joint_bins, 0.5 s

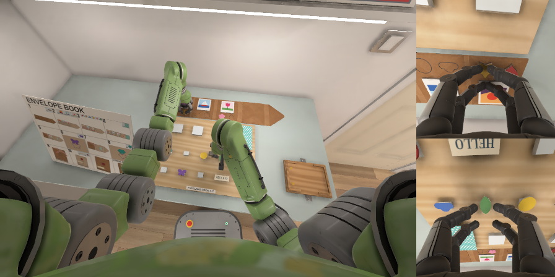R joints -28 -31 56 95 116 144 66, 394 -62 40, 20 -2 -98, 15 99 1, 26, tips 18 -21 146, 18 21 146, -18 21 147, -18 -21 147. L joints -7 31 30 40 141 115 53, 662 125 19, 12 0 -99, 10 100 1, 6, tips 18 9 146, 18 -13 145, -18 -5 146, -18 7 146. Torso joints 678. Base. Head 0 60. Camera 97 0 688, 50 0 -87, 0 -100 0

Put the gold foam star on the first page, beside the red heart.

128 130 128 124 128 127 124 37 128 131 128 128 125 128 128 124 129 128 132 128 128 125 136 130 122 138 122 22 128 140 130 128 118 130 128 114 131 128 141 130 128 128 128 128 128 128
